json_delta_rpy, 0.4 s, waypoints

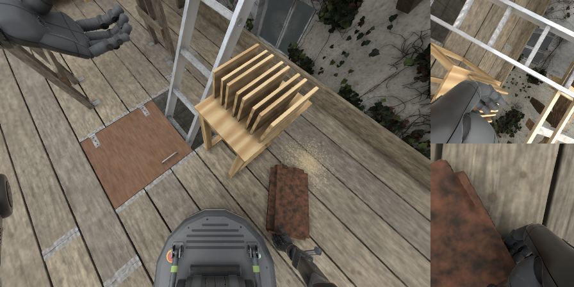R 140 -372 41, 74 16 -65, -64 -12 -76, 50, tips 15 15 124, 21 80 125, 4 79 125, -13 80 122, -27 81 109. L 620 187 877, 46 -86 22, -45 -1 89, 67, tips 15 -6 124, 21 -88 125, 4 -88 125, -12 -89 122, -27 -87 110. Base. Head 0 40. Camera 308 0 1008, 36 0 -93, 0 -100 0

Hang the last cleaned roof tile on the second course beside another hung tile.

{"right": {"position": {"x": 4.2, "y": -0.8, "z": 0.5}, "rotation": {"roll": -0.2, "pitch": -0.4, "yaw": 0.5}, "grip": 0.14, "thumb": {"thumb_x": 3.5, "thumb_y": 31.3, "thumb_z": -2.7}, "index": {"index_x": 1.0, "index_y": -7.1, "index_z": 0.9}, "middle": {"middle_x": -0.8, "middle_y": -11.5, "middle_z": 2.4}, "ring": {"ring_x": 0.0, "ring_y": 8.0, "ring_z": 0.2}, "little": {"little_x": -0.1, "little_y": 5.6, "little_z": 0.0}}, "left": {"position": {"x": -0.4, "y": -0.6, "z": 0.3}, "rotation": {"roll": 0.0, "pitch": 0.6, "yaw": 0.1}, "grip": 0.71, "thumb": {"thumb_x": -0.3, "thumb_y": -0.2, "thumb_z": 0.3}, "index": {"index_x": 0.2, "index_y": -0.5, "index_z": 0.2}, "middle": {"middle_x": 0.0, "middle_y": 0.2, "middle_z": 0.0}, "ring": {"ring_x": -0.1, "ring_y": -0.5, "ring_z": -0.1}, "little": {"little_x": -0.4, "little_y": -4.4, "little_z": -0.9}}, "base": {"forward": -0.3, "left": 0.2, "turn_left": 0.0}, "head": {"pan": 0.0, "tilt": 0.7}}
